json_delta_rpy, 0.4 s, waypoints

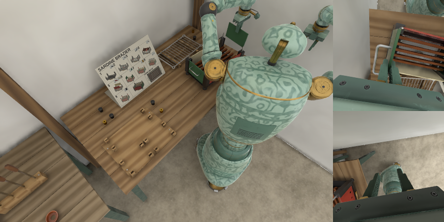R 480 -257 1069, 0 0 -100, -39 -92 0, 44. L 558 146 1057, 0 1 -100, -81 59 0, 6. Base. Camera -658 256 1912, 49 17 -85, 28 -96 -4

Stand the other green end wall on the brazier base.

{"right": {"position": {"x": -0.7, "y": 0.0, "z": 0.3}}, "left": {"position": {"x": -7.5, "y": 4.9, "z": -4.4}, "rotation": {"roll": -0.3, "pitch": -0.4, "yaw": 0.0}, "grip": 0.00}, "base": {"forward": 0.1, "left": 0.0, "turn_left": 0.0}}
